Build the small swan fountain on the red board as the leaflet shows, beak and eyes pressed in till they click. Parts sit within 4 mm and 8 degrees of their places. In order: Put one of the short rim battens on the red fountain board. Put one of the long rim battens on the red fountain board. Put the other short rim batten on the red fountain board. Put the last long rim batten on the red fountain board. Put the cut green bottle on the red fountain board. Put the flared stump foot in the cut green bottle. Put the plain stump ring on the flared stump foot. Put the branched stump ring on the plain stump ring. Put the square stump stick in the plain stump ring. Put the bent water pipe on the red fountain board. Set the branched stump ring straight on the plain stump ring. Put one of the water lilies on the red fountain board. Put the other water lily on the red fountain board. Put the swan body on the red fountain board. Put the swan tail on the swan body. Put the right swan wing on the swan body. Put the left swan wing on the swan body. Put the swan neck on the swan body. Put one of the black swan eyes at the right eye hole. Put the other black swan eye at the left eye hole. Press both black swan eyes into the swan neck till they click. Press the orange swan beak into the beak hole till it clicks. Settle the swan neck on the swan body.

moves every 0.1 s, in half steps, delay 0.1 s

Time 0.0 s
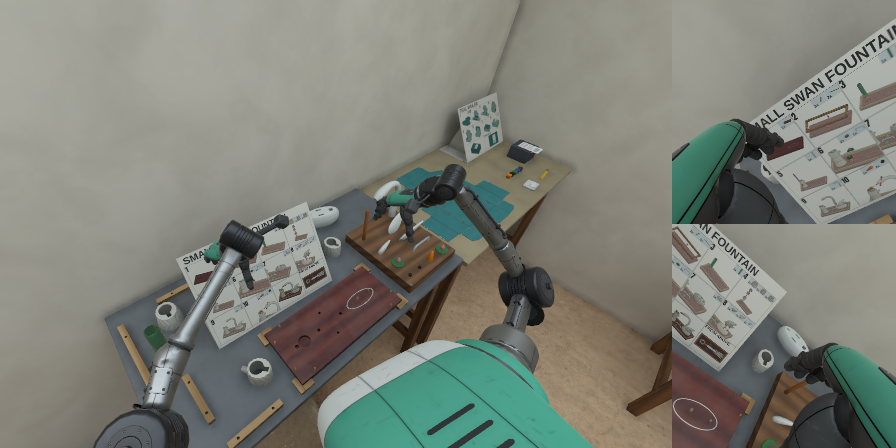C542 R545646409500600500432500573096t515488623i521606624m504606625r487607622l472604602e619654367 L446656376499600500568500427096t515512623i521394624m504394625r487393622l472396602e441633278

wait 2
Ri501500500r500489501l500498501
Ri502500500m501500500r500458494l502476507
Rm502500500r502436467l506446496
Rm502500500r503447447l507438468
Ri501500500r502475452l504460454
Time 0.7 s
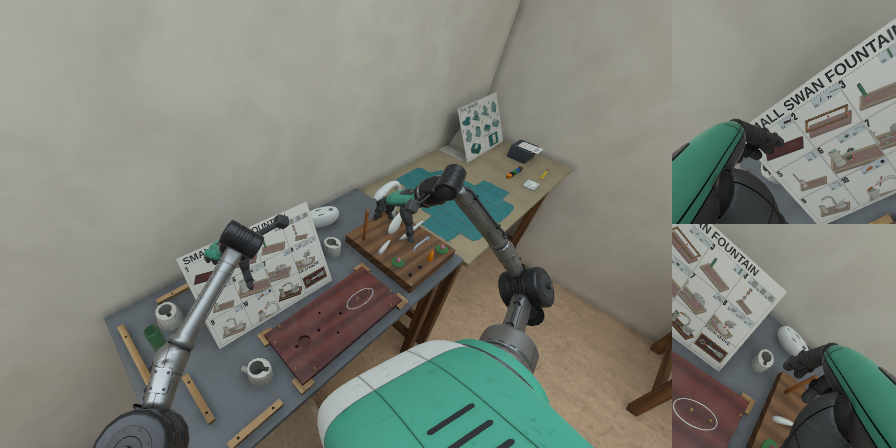C542 R545646409500600500432500573096t515488623i523605624m505606625r488565615l474579609e619654367 L446656376499600500568500427096t515512623i521394624m504394625r487393622l472396602e441633278

hold
Rl501500483
Ri500498501r500500498l501500495
R488508486t500506501i500491501m500494500l501500497
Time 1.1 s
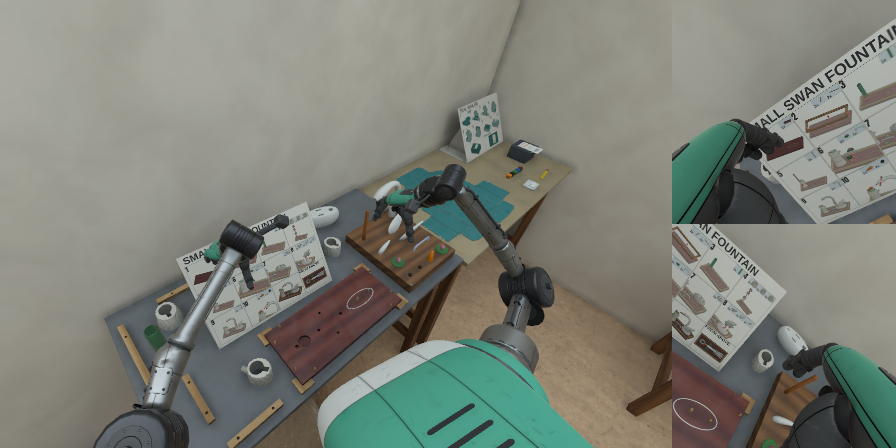C542 R545646409500600500432500573096t515488623i524605624m506606625r490540567l478539563e619654367 L446656376499600500568500427096t515512623i521394624m504394625r487393622l472396602e441633278

R469524465t500511501i500486501m500488500
R453538445t500511501i500488500m500488500
R442546434t500512500i500490499m500488500l500500499
R436550428t500513500i500489500m500488500 L500498498
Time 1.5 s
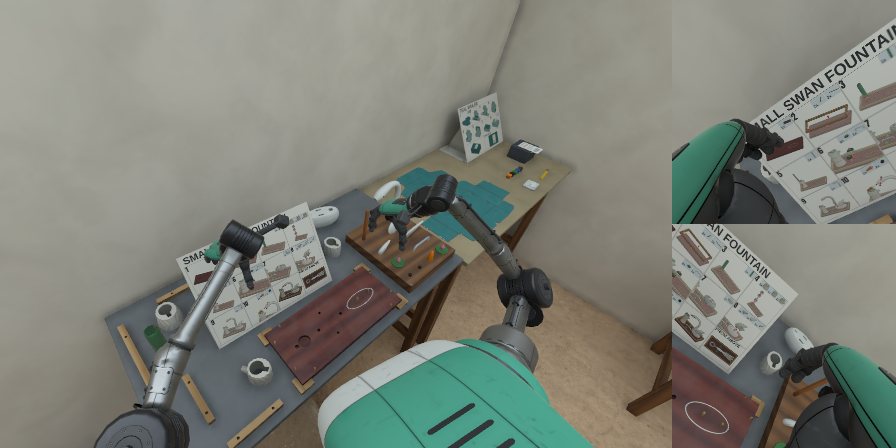C542 R539651403500600500432500573082t515497624i524592626m506596625r490540567l479539560e619656367 L446656376499600500568500427096t515512623i521394624m504394625r487393622l472396602e441633279

R434552426t500513500i500488500m500488500
R434552426t500513500i500487500m500488500
R434550428t500512500i500489500m500488500
R434550428t500510500i500495500m500489500
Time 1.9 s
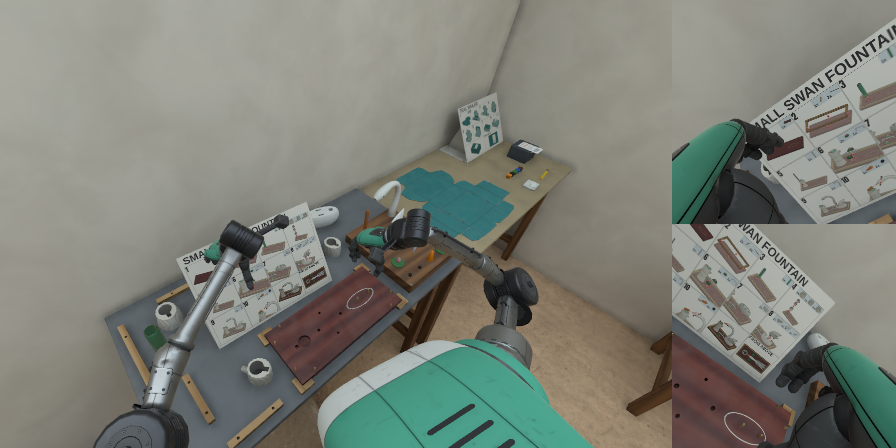C542 R524663387500600500432500573053t515512624i523579625m506582625r490540567l478539560e612661370 L446656376499600500568500427096t515512623i521394624m504394625r487393622l472396602e441633278

R434550426t500502500i500496500m500495500e435530524
R436552426t500502500m500497500e433522520
R436552426m500498500r500500499e430516518
R434550426t501511498i500495499m500494498r500501498l501500498e426510516
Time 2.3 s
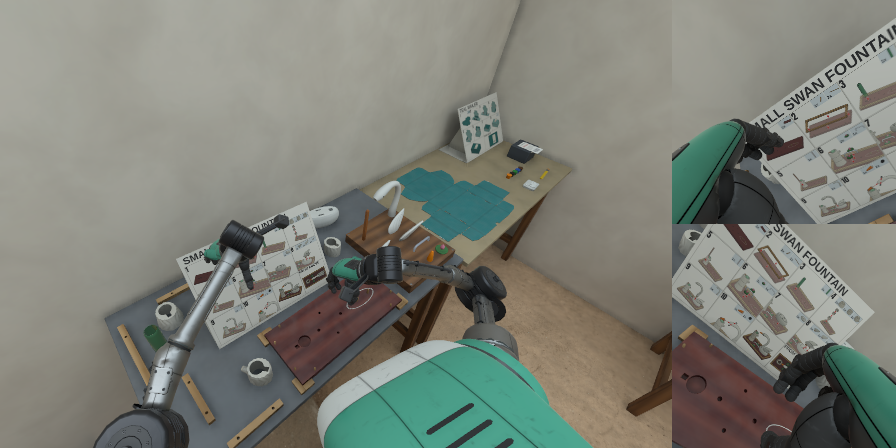C542 R510674371500600500432500573038t515519624i523572625m506573625r490540567l478539560e597668376 L446656376499600500568500427096t515512623i521394624m504394625r487393622l472396602e441633279

R434550426t500501500i500499500m500499500r500501500l501500500e420506512
R436552426t500508499i500496500m500497499r500500499l500500499e418502508
R436552428t499497501i500503501m500503501r500500501l500500501e414504502
R434550428e410502496
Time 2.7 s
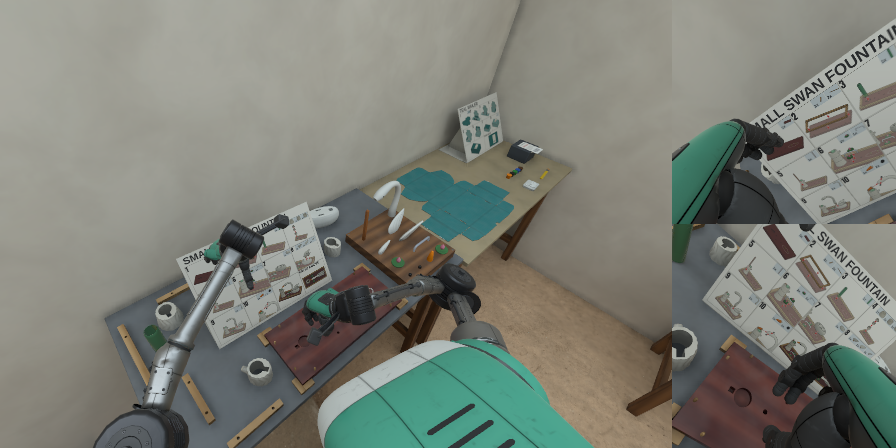C542 R495685355500600500432500573030t515525624i524569625m506569625r490540566l479539559e579669378 L446656376499600500568500427096t515512623i521394624m504394625r487393622l472396602e441633278

R434552426i500503500e408504490
R436550428500502502500t500498500e407514478
R436550428e409526468
R436550426e413526460
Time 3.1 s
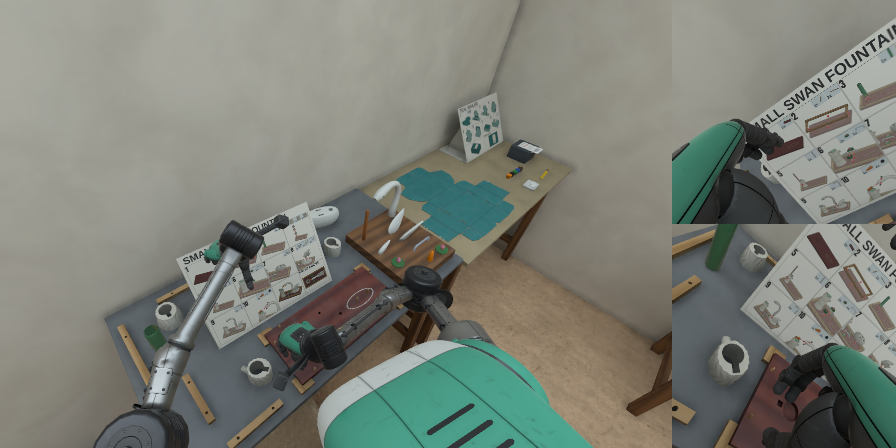C542 R481697339500600500433500574033t515523624i524571625m506571625r490540566l479539560e559671376 L446656376499600500568500427096t515512623i521394624m504394625r487393622l472396602e441633278

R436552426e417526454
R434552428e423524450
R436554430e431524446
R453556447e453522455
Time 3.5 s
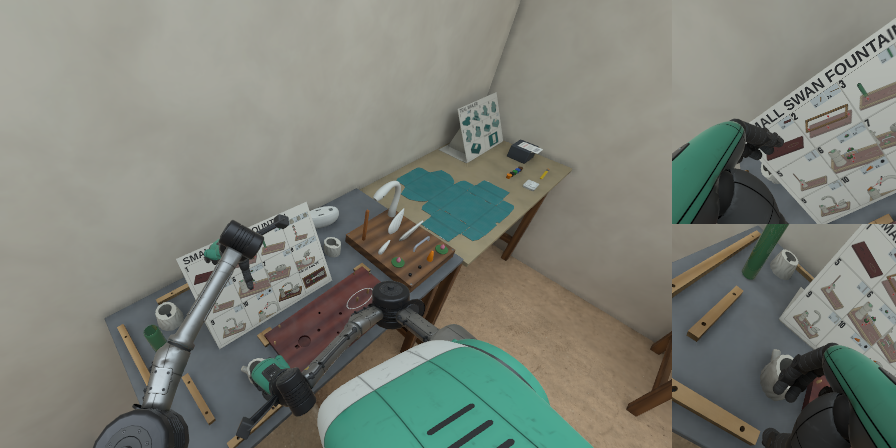C542 R466708323500600501433500574034t515523624i524571625m506571625r490540566l479539560e540676366 L446656376499600500568500427096t515512623i521394624m504394625r487393622l472396602e441633278

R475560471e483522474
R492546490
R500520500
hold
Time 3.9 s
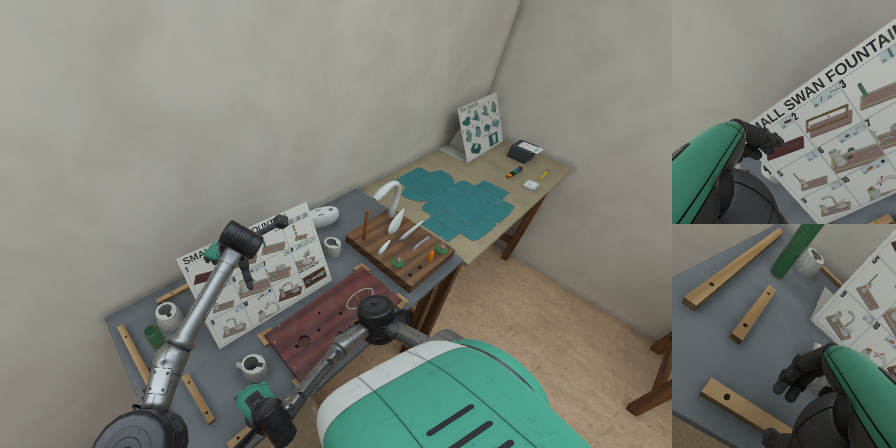C542 R459720315500600501433500574034t515523624i524571625m506571625r490540566l479539560e534681359 L446656376499600500568500427096t515512623i521394624m504394625r487393622l472396602e441633278

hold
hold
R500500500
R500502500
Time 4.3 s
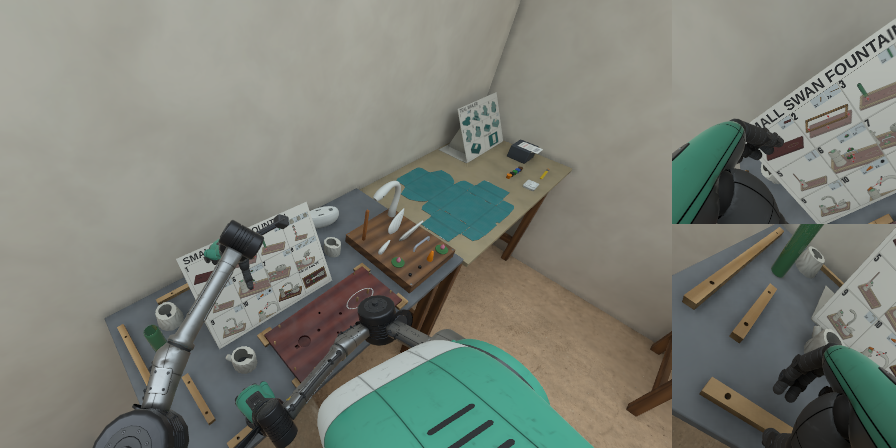C542 R459721315500600500433500574034t515523624i524571625m506571625r490540566l479539560e534681359 L446656376500600500568500427096t515512623i521394624m504394625r487393622l472396602e441633278

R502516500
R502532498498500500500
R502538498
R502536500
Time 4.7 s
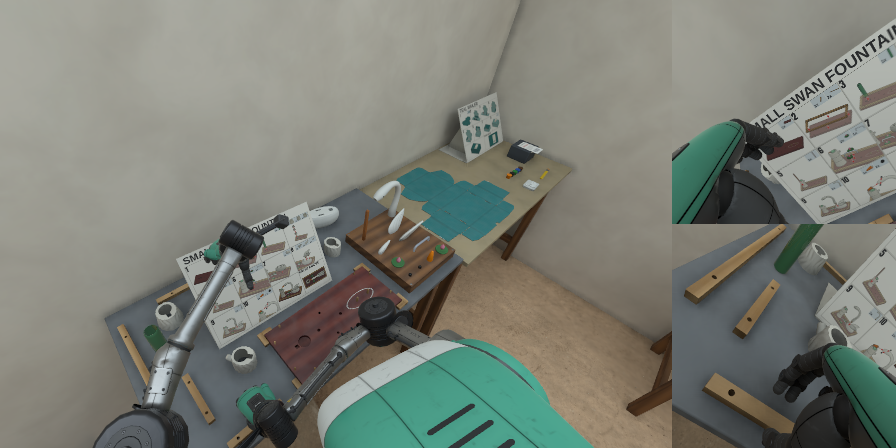C542 R459724315500600500433500574034t515523624i524571625m506571625r490540566l479539560e535683359 L446656376499600500568500427096t515512623i521394624m504394625r487393622l472396602e441633278

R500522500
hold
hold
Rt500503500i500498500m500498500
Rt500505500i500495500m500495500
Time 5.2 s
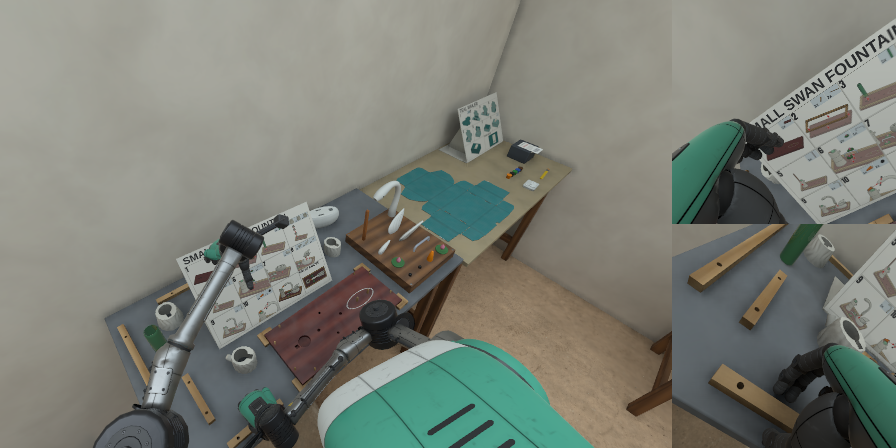C542 R460729315500600500433500574034t515523624i524571625m506571625r490540566l479539560e536685359 L446656376499600500568500427096t515512623i521394624m504394625r487393622l472396602e441633278

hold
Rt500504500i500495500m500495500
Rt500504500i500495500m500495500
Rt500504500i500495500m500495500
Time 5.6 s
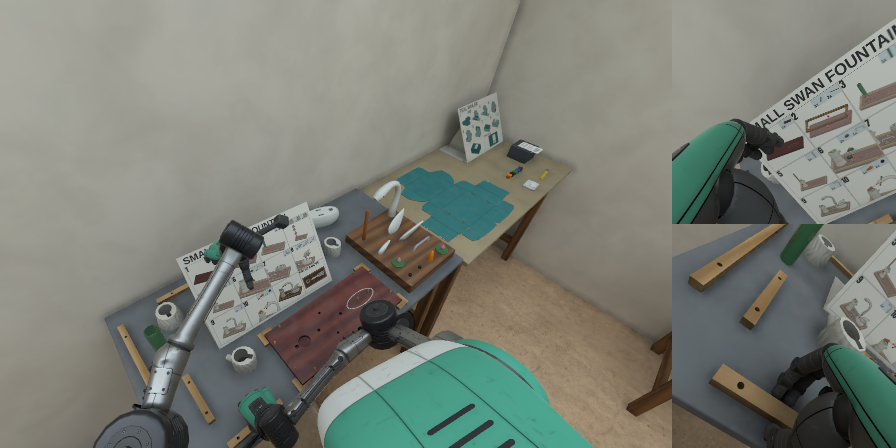C542 R460729315500600500433500574023t515527624i524565625m506566625r490540566l479539560e536685359 L446656376499600500568500427096t515512623i521394624m504394625r487393622l472396602e441633278

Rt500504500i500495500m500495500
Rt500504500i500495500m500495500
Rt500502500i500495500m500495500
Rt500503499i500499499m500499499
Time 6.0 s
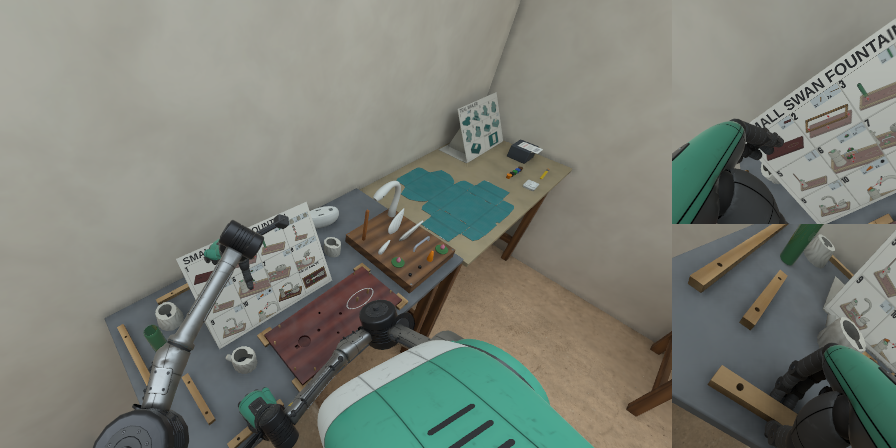C542 R460729315500600499433500574016t515530625i524560626m506560626r490540566l479539560e536685359 L446656376499600500568500427096t515512623i521394624m504394625r487393622l472396602e441633278

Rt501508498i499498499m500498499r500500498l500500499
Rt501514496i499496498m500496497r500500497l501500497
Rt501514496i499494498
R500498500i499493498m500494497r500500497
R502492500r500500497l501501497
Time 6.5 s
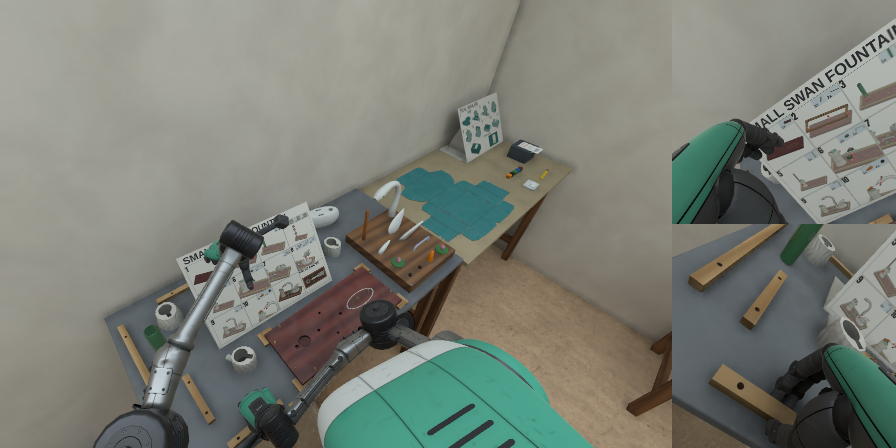C542 R460729315500600500433500574014t515532624i524560625m506560625r490540564l479539557e536685359 L446656376499600500568500427096t515512623i521394624m504394625r487393622l472396602e441633278

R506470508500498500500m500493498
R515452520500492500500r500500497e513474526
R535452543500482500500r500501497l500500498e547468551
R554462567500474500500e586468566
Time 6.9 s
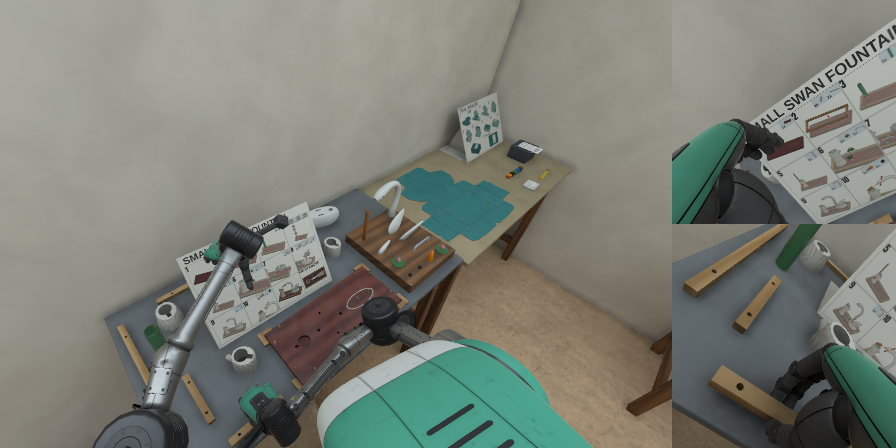C542 R461724317500600500431500572013t515532624i524560625m507560625r490540561l479540555e538682361 L446656376500600500568500427096t515512623i521394624m504394625r487393622l472396602e441633278

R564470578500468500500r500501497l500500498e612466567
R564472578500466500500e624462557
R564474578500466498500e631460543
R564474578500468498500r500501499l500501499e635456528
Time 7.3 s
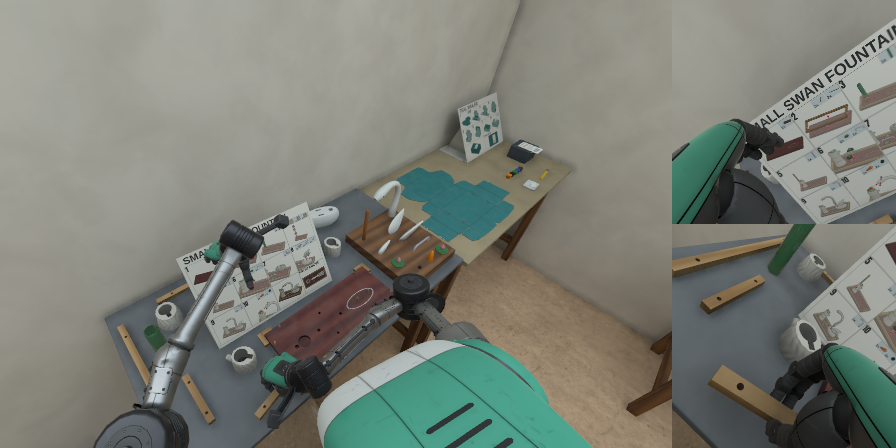C542 R474717333500600500416500555013t515531624i524560625m507560626r490541557l479540552e560674375 L446656376500600500568500427096t515512623i521394624m504394625r487393622l472396602e441633278

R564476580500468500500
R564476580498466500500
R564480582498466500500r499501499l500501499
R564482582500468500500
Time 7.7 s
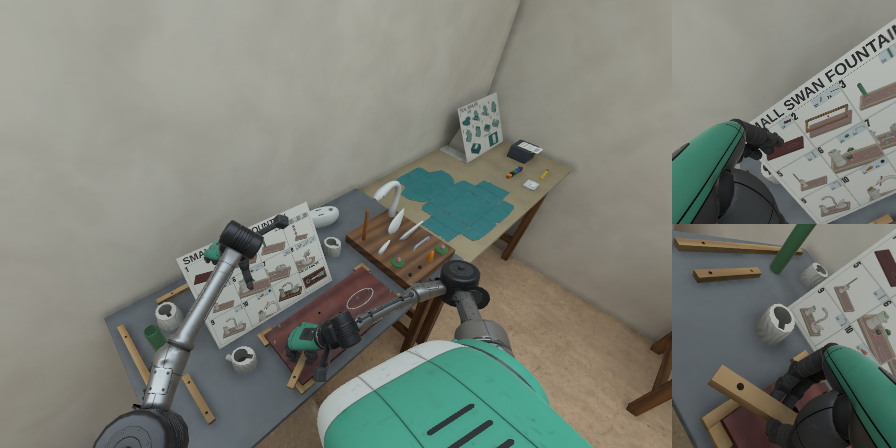C542 R488711350500600500405500532013t515531624i524560625m507560626r490542557l478541551e589665378 L446656376500600500568500427096t515512623i521394624m504394625r487393622l472396602e441633278

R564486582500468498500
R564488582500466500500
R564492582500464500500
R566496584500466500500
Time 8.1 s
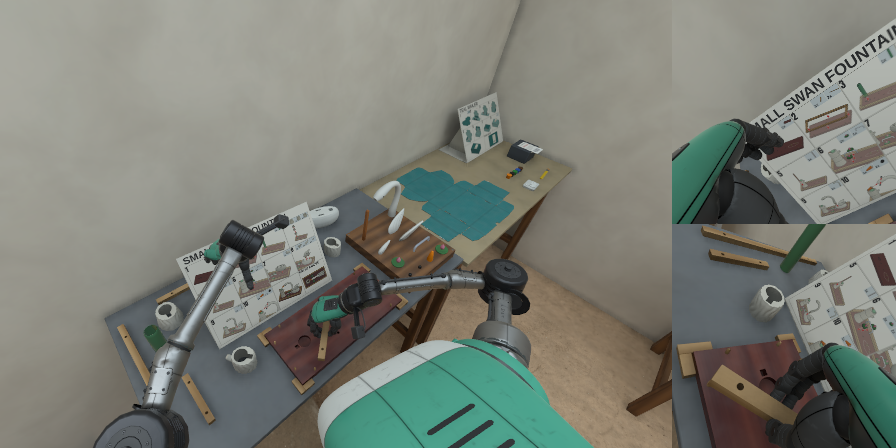C542 R502708368500600500400500508013t515531624i524560625m507560626r490543556l478542551e611657372 L446656376500600500568500427096t515512623i521394624m504394625r487393622l472396602e441633278

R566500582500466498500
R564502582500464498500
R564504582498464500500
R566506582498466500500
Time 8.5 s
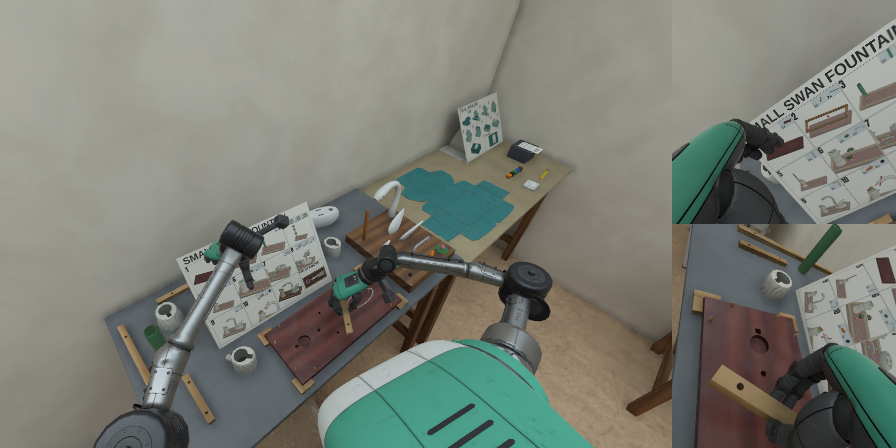C542 R517708386501600500402501482013t515531624i524560625m507560626r490543556l478542551e619653367 L446656376500600500568500427096t515512623i521394624m504394625r487393622l472396602e441633278

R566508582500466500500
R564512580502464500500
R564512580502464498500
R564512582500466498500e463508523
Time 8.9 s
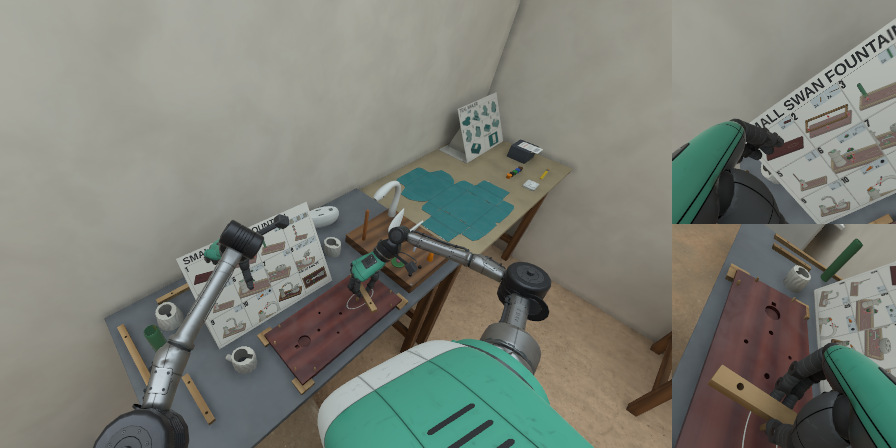C542 R531709404500600499410500457013t515531624i524560625m507560626r490543556l478542551e617654368 L446656376499600500568500427096t515512623i521394624m504394625r487393622l472396602e441633278

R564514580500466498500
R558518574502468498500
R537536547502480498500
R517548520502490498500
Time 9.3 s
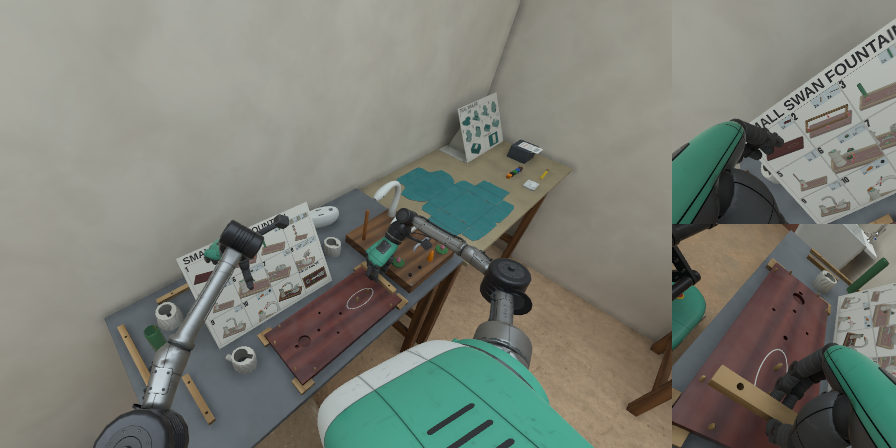C542 R545713421500600499423499436013t515531624i524560625m507560626r490543556l478542551e608657373 L446656376499600500568500427096t515512623i521394624m504394625r487393622l472396602e441633278

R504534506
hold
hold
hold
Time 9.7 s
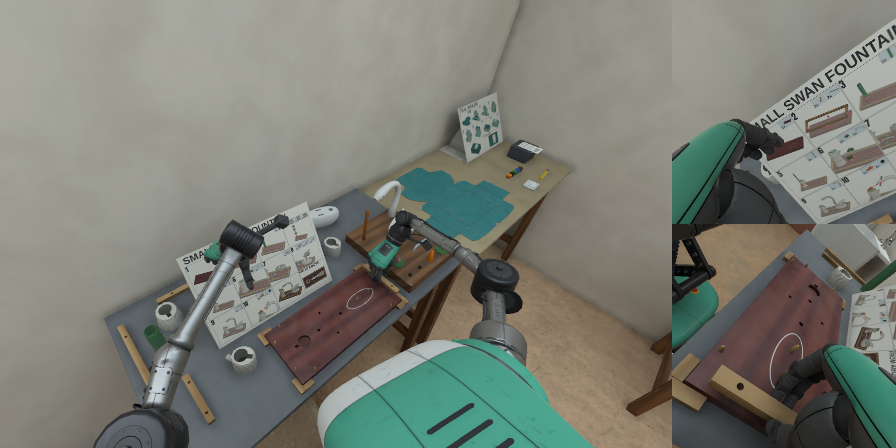C542 R547720424500600499426500433013t515531624i524560625m507560626r490543556l478542551e605659374 L446656376499600500568500427096t515512623i521394624m504394625r487393622l472396602e441633278

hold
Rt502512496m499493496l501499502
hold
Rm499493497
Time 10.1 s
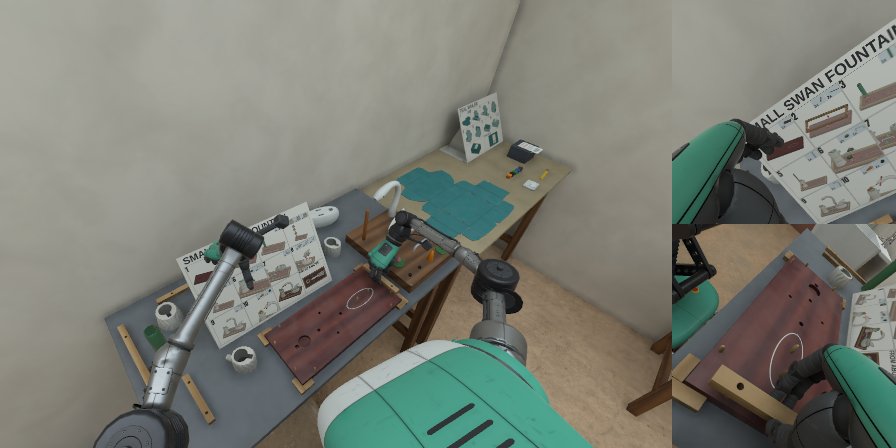C542 R547720424501600500426500433013t515531624i524560625m506560625r490543556l478541551e605659374 L446656376499600500568500427096t515512623i521394624m504394625r487393622l472396602e441633278

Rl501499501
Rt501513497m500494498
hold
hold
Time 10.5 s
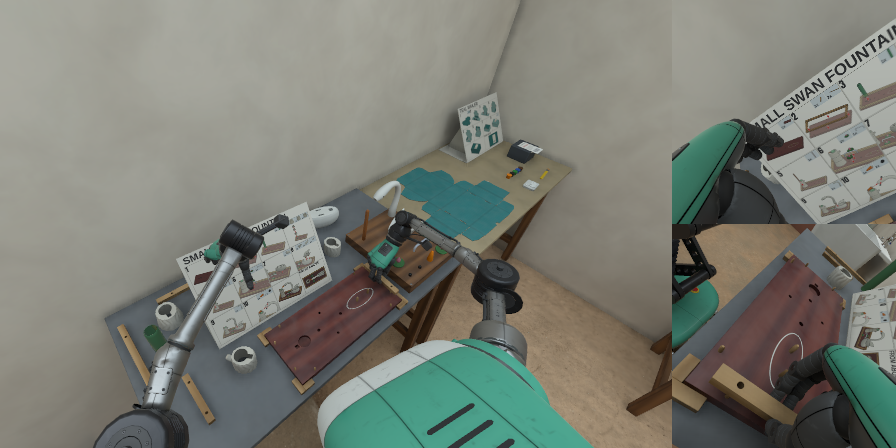C542 R547719424501600500426500433013t516531624i523560625m506559625r490543556l479540552e605659374 L446656376499600500568500427096t515512623i521394624m504394625r487393622l472396602e441633278

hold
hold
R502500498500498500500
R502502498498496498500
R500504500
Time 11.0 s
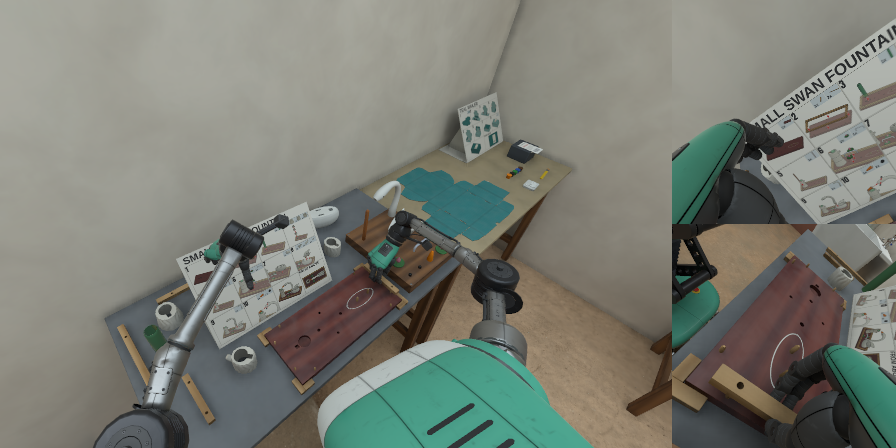C542 R547720424501600499427500432013t516531624i524560625m506559625r490543556l479540552e605659374 L446656376499600500568500427096t515512623i521394624m504394625r487393622l472396602e441633278

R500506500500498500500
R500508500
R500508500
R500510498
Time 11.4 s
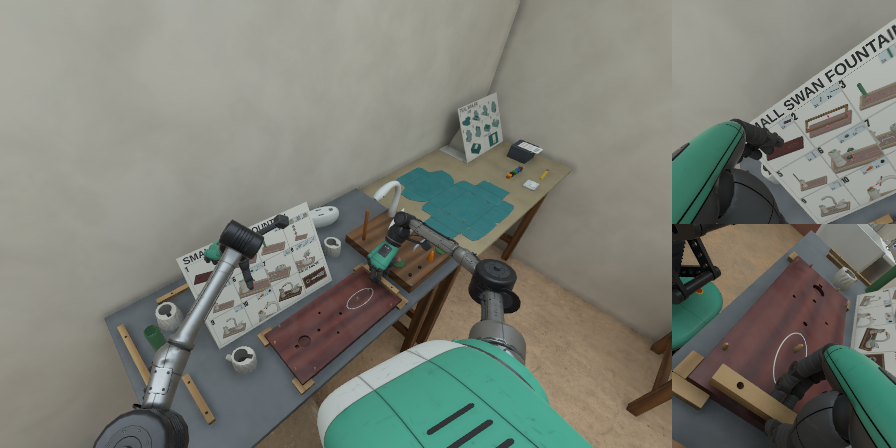C542 R547721424501600499427500431013t516531624i524560625m506559625r490543556l479540552e604660375 L446656376499600500568500427096t515512623i521394624m504394625r487393622l472396602e441633278

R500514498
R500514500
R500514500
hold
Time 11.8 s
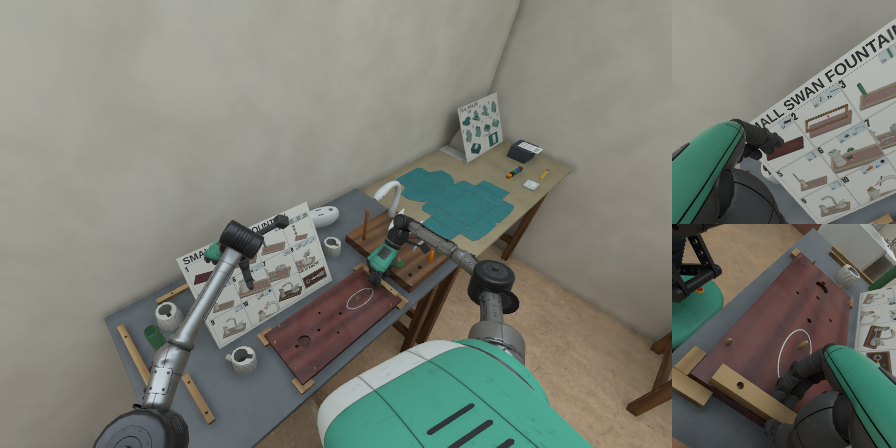C542 R547724424501600499428500431013t516531624i524560625m506559625r490543556l479540552e603661375 L446656376499600500568500427096t515512623i521394624m504394625r487393622l472396602e441633278

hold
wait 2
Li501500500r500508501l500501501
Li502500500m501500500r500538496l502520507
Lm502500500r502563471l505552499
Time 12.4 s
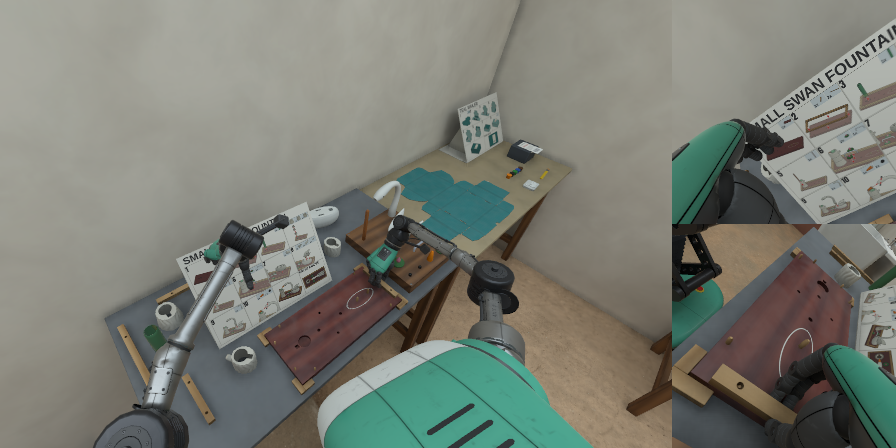C542 R547725424501600499428500431013t516531624i523560625m506559625r490543556l479540552e603661375 L446656376499600500568500427096t515512623i522395624m504394625r487398622l472397603e441633278

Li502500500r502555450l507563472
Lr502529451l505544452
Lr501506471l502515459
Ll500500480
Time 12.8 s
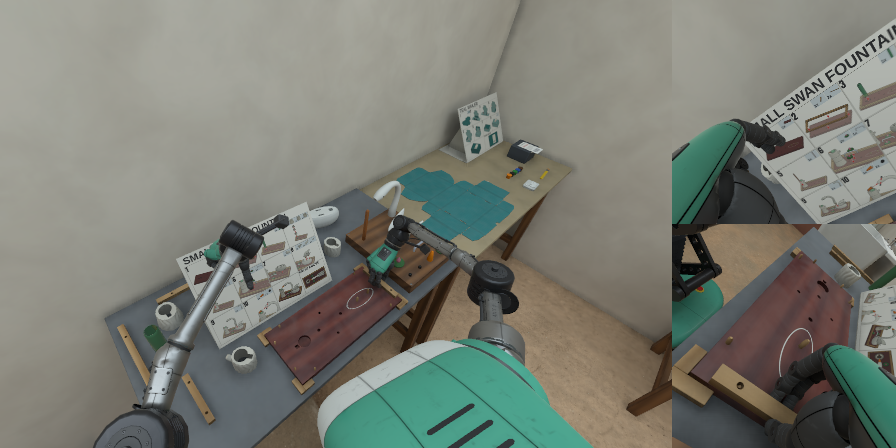C542 R547725424501600499428500431013t516531624i523560625m506559625r490543556l479540552e603661375 L446656376499600500568500427096t515512623i524395624m506394625r489460572l479463571e441633278

Lr501499497
Rt500507499i499497499m500497499l500499501 L486498498506500500500r500500498l501500498
Rt500499500i500499500m500499500l500500501 L460494493516498500500
Ri500501500m500501500l500501500 L434490488524498499500
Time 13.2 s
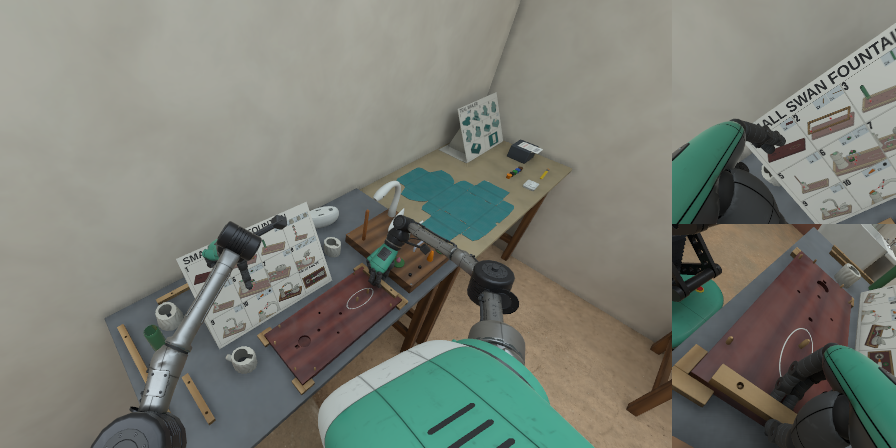C542 R547725424501600499428500431014t515531625i523560625m506560625r490543556l478540553e603661375 L444656376499600503568503427096t515512623i524395624m506394625r490460566l479461560e440633278

Rt500498500i500502500m500502500l500501500 L416486484530498501500
Rt500499500i500503500m500503500 L407486482534496501500
Rt500498500i500503500m500503500 L405486483536496499500
R500484500t500493500i500508500m500510500r500498503l501500502 L406486485536496499500
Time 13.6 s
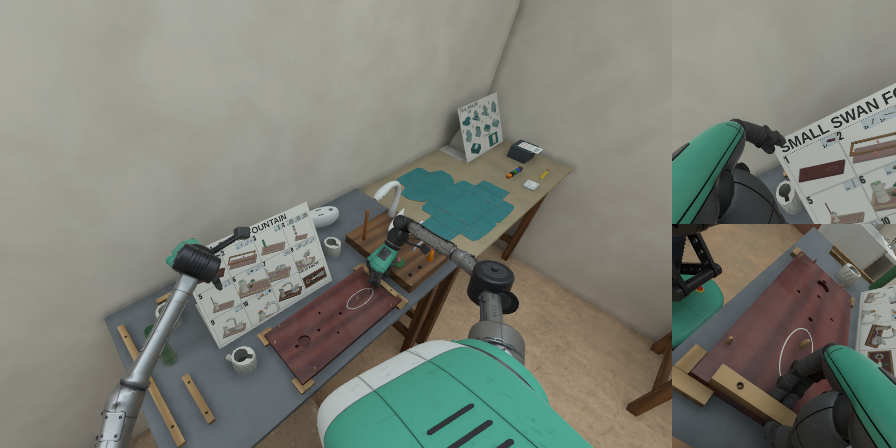C542 R547725424501600499427500431018t515529625i523562625m506562625r490543556l478541553e603661375 L425653374499596526570520431096t515512623i524395624m506394625r490460566l479461560e431638265

R500458500t500495500i500509500m500511500r501497504 L404486485536496501500
R498438500i500506500m500507500r500498506l501498503 L405486483538498501500
R498428498500502500500m500501500l501498503 L405488483538498499500
R498418494500510500500r500500503l501499503 L403488483536496499500
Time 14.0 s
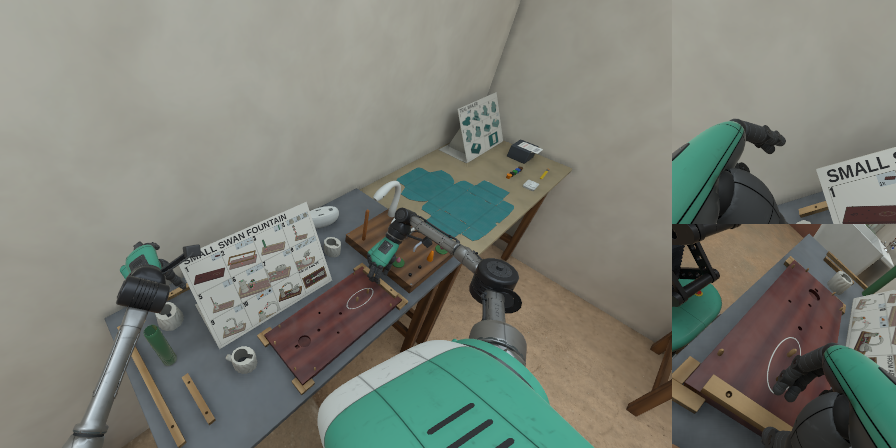C542 R547715424501600499427500431032t515524625i523570625m506572625r490540561l478539555e605659375 L405649371498586552571537440096t515512623i524395624m506394625r490460566l479461560e425645252

R494406488500518500500i500499500r500500502 L406490485536496501500
R490398484500526500500r500500502l500500502 L406490485536496501500
R487392480500530500500r500500502 L406490485536496501500
R487392480500532500500r500500502l500500502 L406488485538496501500
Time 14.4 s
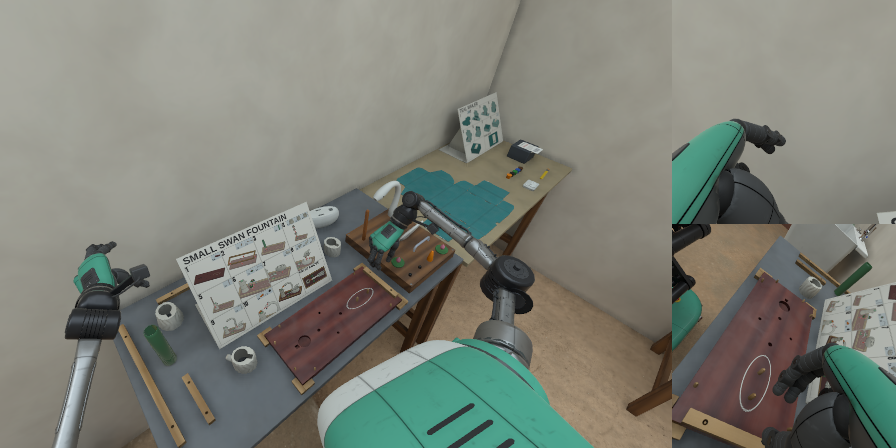C542 R545694422501600500418501443032t515523625i523570625m506570625r490540564l479539558e610654372 L384646369497569572572551454096t515512623i524395624m506394625r490460566l479461560e423651244

R487392480500534500500r500500502e524472487 L406490487538496499500
R487392480498534502500 L414492488534496499500
R487392480498534502500 L428494492528496501500
R487392480500534500500 L448494493520498501500
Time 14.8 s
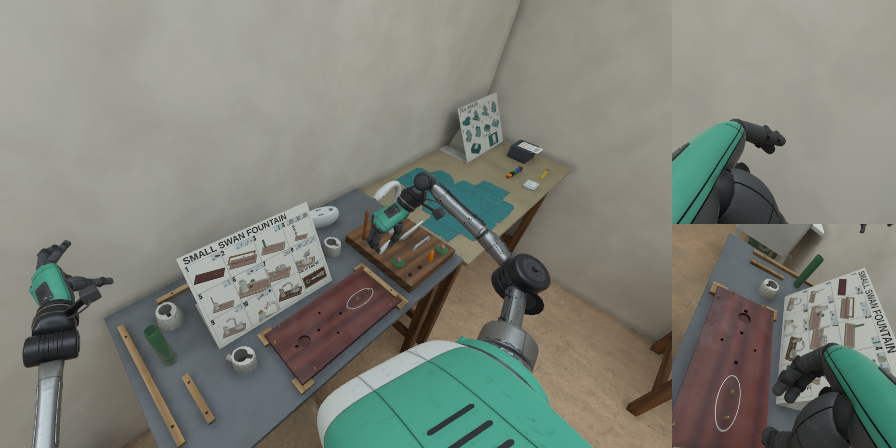C542 R542670417501600499406500466032t515523625i523569625m506570625r490540566l478539560e615649370 L364644367495548587573561470096t515512623i524395624m506394625r490460566l479461560e423655244

R487392480500534500500 L474494497510498500500
R487400480500530500500
R490414482500526500500
R494440488500518500500
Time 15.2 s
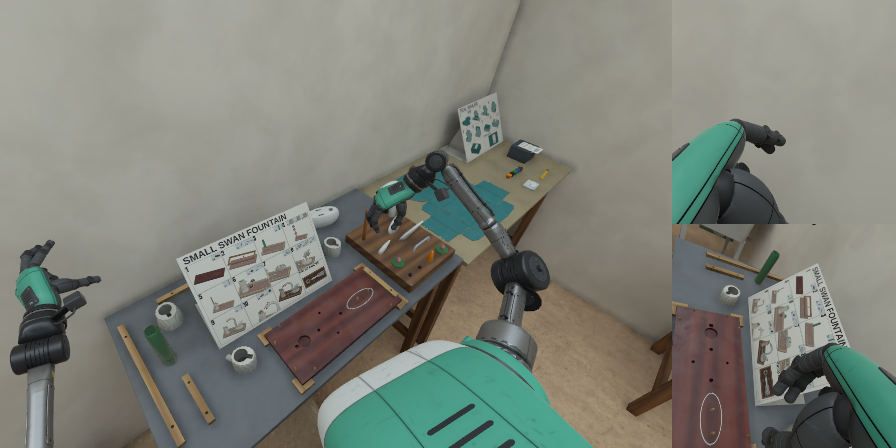C542 R540648413500600499401500489031t515523625i523569625m506570625r490540566l478539560e614645370 L359643366494542590574563475096t515512623i524395624m506394625r490460566l479461560e423653246

R498472494500508500500
hold
hold
hold
R500500500
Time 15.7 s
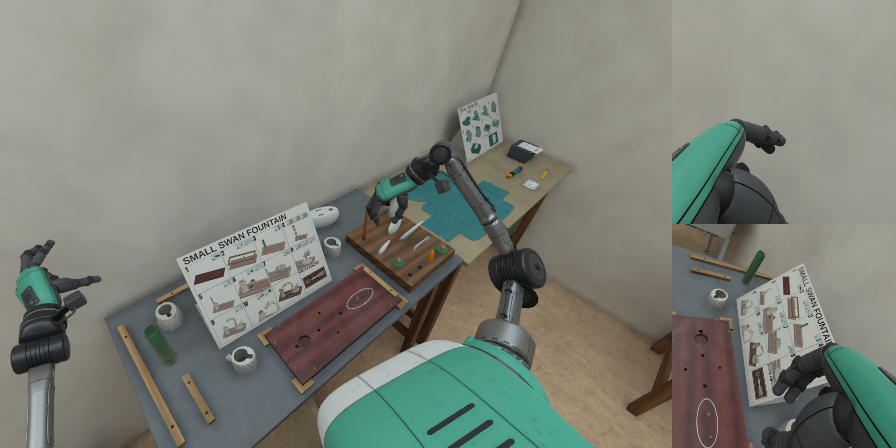C542 R539642412500600499400500495031t515523625i523569625m506570625r490540566l478539560e612644371 L359643366494542590574563475096t515512623i524395624m506394625r490460566l479461560e423654246

hold
L502496500504500496500
L504494500508502488500
L506492502513504478500
L506486502519504469500
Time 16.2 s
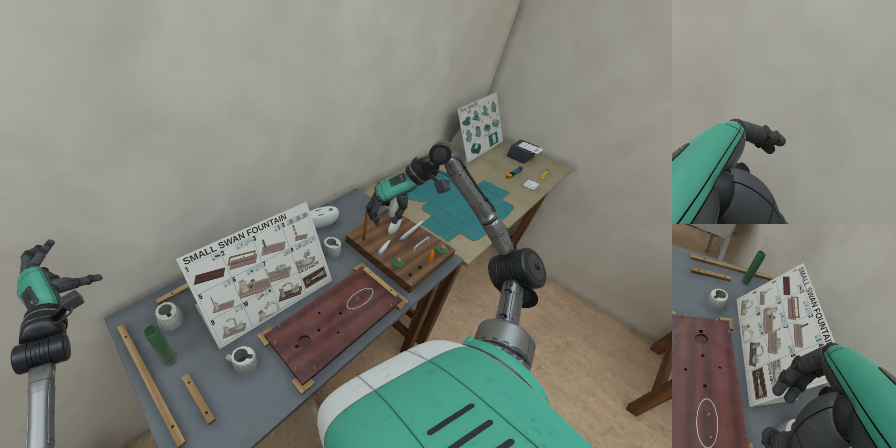C542 R539642412500600499400500495031t515523625i523569625m506570625r490540566l478539560e612644371 L360642366498539592577559477096t515512623i524395624m506394625r490460566l479461560e423654246

L506484502525506461500e500496500
L506480500529506451500e500492496
L504476498534506443500e500496496
L504472498540508435500
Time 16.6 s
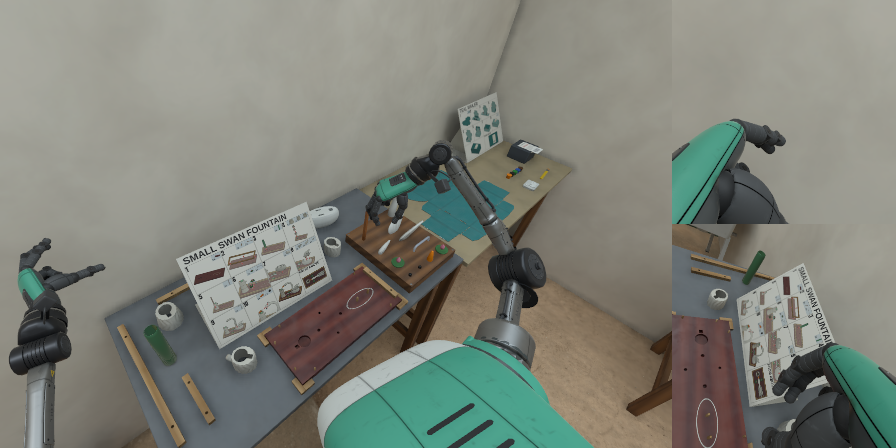C542 R539642412500600499400500495031t515523625i523569625m506570625r490540566l478539560e612644371 L362637367511519598592535483096t515512623i524395624m506394625r490460566l479461560e423653246

L500472496544510427500e500500500
L494470494546512421500e500494500
L488468488550510413500e500494498
L484474486554512407500e500496500
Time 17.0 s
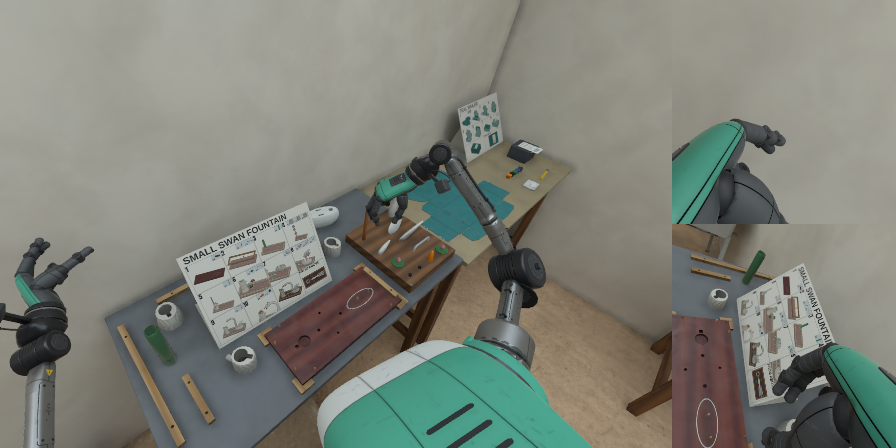C542 R539642412500600499400500495031t515523625i523569625m506570625r490540566l478539560e612644372 L361629366517476596597485479096t515512623i524395624m506394625r490460566l479461560e423653246

L478478483559512400500e500498498
L469484479565514388500
L465492479563514388500
L465502479563512388500
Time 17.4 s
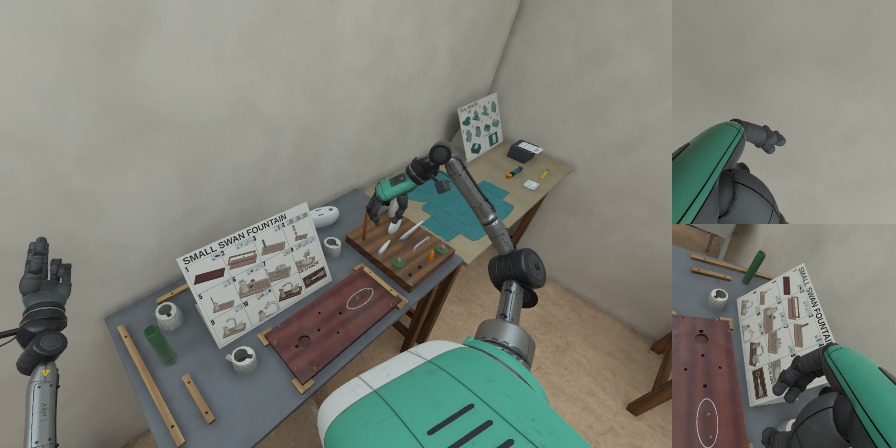C542 R539642412500600499400500495031t515523625i523569625m506570625r490540566l478539560e612644371 L355624361489433574560436452096t515512623i524395624m506394625r490460566l479461560e423653246

L465512481565512386500
L468522483567514384500
L472532487569512382500
L478538491569510382500
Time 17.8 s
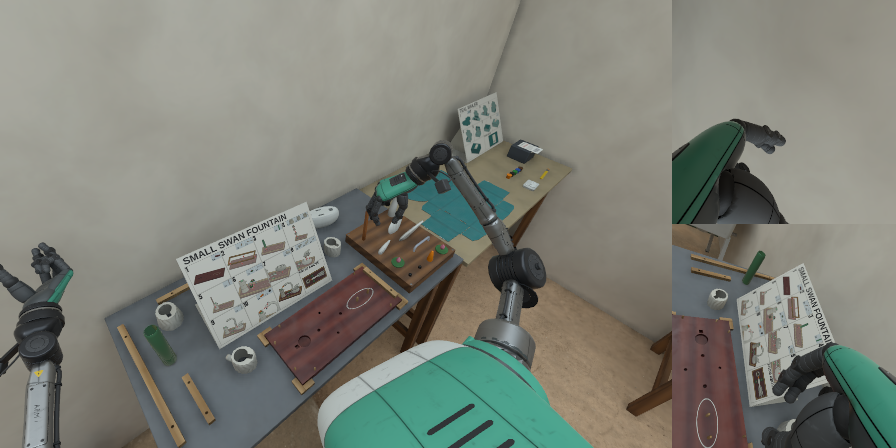C542 R539642412500600499400500495031t515523625i523569625m506570625r490540566l478539560e612644371 L345627356434439543496445417096t515512623i524395624m506394625r490460566l479461560e423652246

L486542496567510384500
L494546500567510386500
L504544504567508386500e500494498
L510542508563506388500e500490498
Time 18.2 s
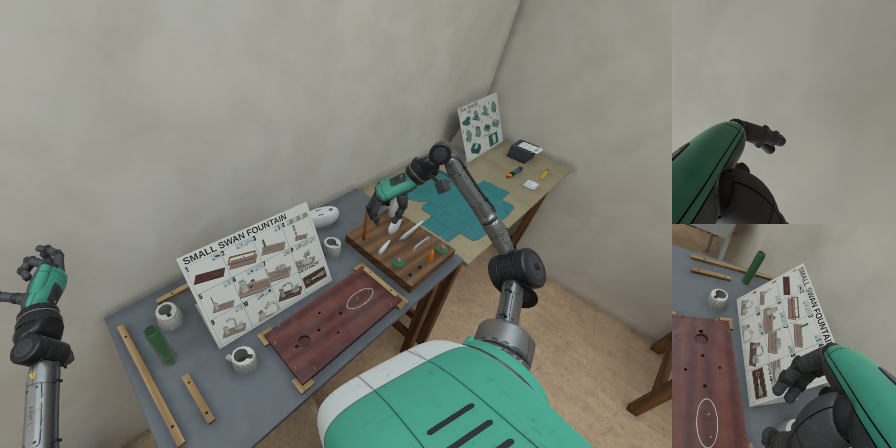C542 R539642412500600499400500495031t515523625i523569625m506570625r490540566l478539560e612644371 L341639355405495532468512406096t515512623i524395624m506394625r490460566l479461560e423652246

L516534510561506394500e500494498
L522534513559504398500e500498498
L524524513555502402500e500496498
L524518513552502407500e500496500
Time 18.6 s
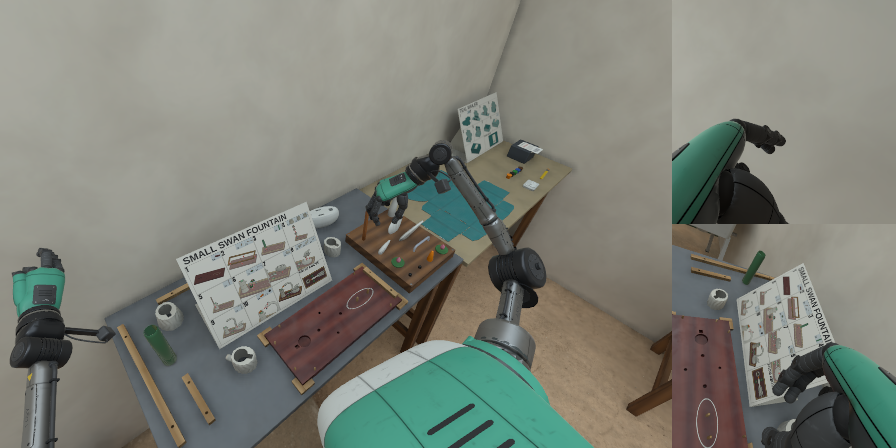C542 R539642412500600499400500495031t515523625i523569625m506570625r490540566l478539560e612644371 L346649358426549546498568426096t515512623i524395624m506394625r490460566l479461560e423651246

L524512513546500413500e500498502
L524508511542500421500e500498500
L522506509538500429500e500498496
L520502509532498437500e500496498
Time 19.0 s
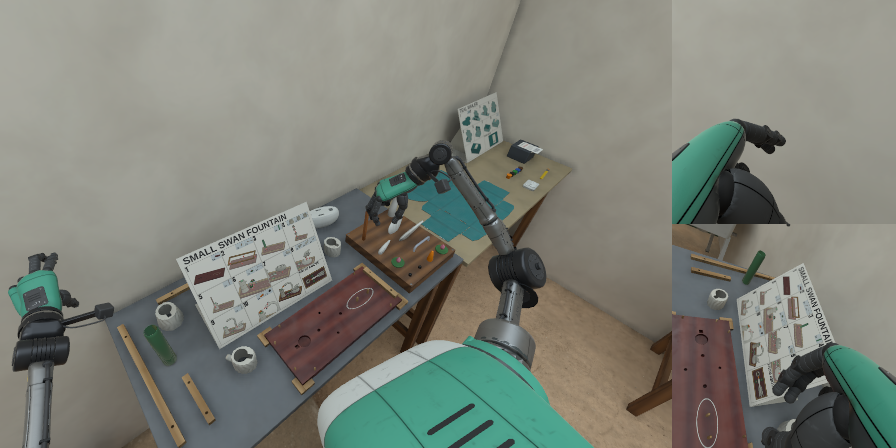C542 R539642412500600499400500495031t515523625i523569625m506570625r490540566l478539560e612644371 L352653362464565567546575452096t515512623i524395624m506394625r490460566l479461560e423650246

L516500508527498445500e500498500
L514498506523500453500e500498500
L510498504519500461500
L508498502513498472500
